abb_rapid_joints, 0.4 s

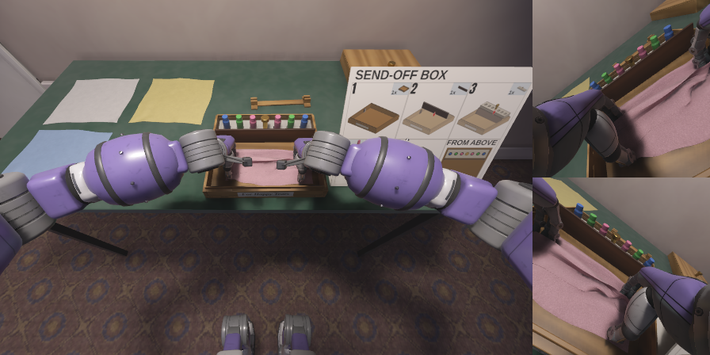R joints 72 39 -73 111 20 -76 71, 497 -96 803, 0 0 -100, 100 1 0, 62, tips 15 11 124, 21 85 126, 4 90 125, -12 82 122. L joints 76 40 -77 109 20 -73 73, 508 105 804, 2 0 -100, -100 0 -2, 61, tips 15 -9 125, 21 -83 126, 4 -86 125, -12 -82 122. Torso joints 429. Base. Head 0 58. Camera 156 0 1296, 53 0 -85, 0 -100 0
T_ROB_R: MoveAbsJ [72.1,38.9,-73.2,110.7,19.8,-75.7,70.8], vmax, fine, tool0;
T_ROB_R: g_MoveTo 61.8;
T_ROB_R: Set_thumb [15.0,10.7,124.3];
T_ROB_R: Set_index [20.8,84.6,125.7];
T_ROB_R: Set_middle [3.8,90.3,124.9];
T_ROB_R: Set_ring [-12.4,82.3,121.7];
T_ROB_L: MoveAbsJ [75.6,40.2,-77.1,109.4,20.4,-73.4,73.5], vmax, fine, tool0;
T_ROB_L: g_MoveTo 60.8;
T_ROB_L: Set_thumb [14.8,-8.9,124.8];
T_ROB_L: Set_index [20.9,-83.4,125.8];
T_ROB_L: Set_middle [3.8,-86.0,125.0];
T_ROB_L: Set_ring [-12.4,-81.5,121.9];
Set_torso [428.6];
Set_base [0.0,0.0,0.0];
Set_head [0.0,58.0];

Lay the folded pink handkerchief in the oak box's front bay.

T_ROB_R: MoveAbsJ [72.7,39.0,-72.6,111.4,20.9,-76.7,70.3], vmax, fine, tool0;
T_ROB_R: g_MoveTo 70.5;
T_ROB_R: Set_thumb [15.0,4.2,124.3];
T_ROB_R: Set_index [20.8,89.4,124.7];
T_ROB_R: Set_middle [3.8,89.9,125.0];
T_ROB_R: Set_ring [-12.4,89.8,121.7];
T_ROB_L: MoveAbsJ [75.4,40.1,-77.2,109.3,19.8,-73.1,73.7], vmax, fine, tool0;
T_ROB_L: g_MoveTo 60.2;
T_ROB_L: Set_thumb [14.8,-9.5,124.3];
T_ROB_L: Set_index [20.9,-83.0,125.8];
T_ROB_L: Set_middle [3.8,-85.2,125.0];
T_ROB_L: Set_ring [-12.4,-78.9,121.9];
